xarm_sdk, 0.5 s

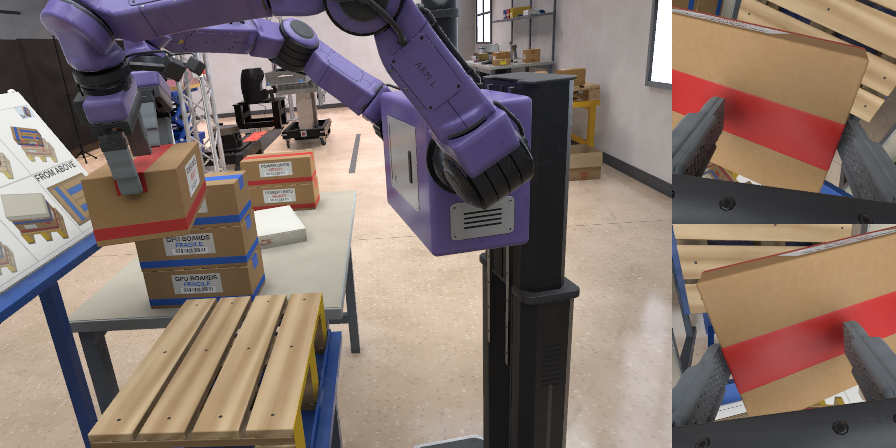R 566 -30 427, 0 35 -94, 2 94 35, 94. L 566 150 429, -1 -35 -94, 1 94 -35, 94. Base. Camera 366 934 565, -10 -94 -32, -99 14 -9
right.set_servo_cartesian([566.0, -29.7, 427.3, 159.6, -0.3, 179.1])
right.set_gripper_position(850)
left.set_servo_cartesian([566.3, 150.1, 429.0, -159.7, -0.5, 179.1])
left.set_gripper_position(850)
base.move(0.0, 0.0, 0.0)

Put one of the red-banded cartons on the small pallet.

right.set_servo_cartesian([551.1, 68.1, 433.7, 156.8, -0.3, 169.0])
left.set_servo_cartesian([581.9, 220.6, 432.9, -157.2, 0.0, 168.5])
base.move(0.2, 0.0, 0.0)
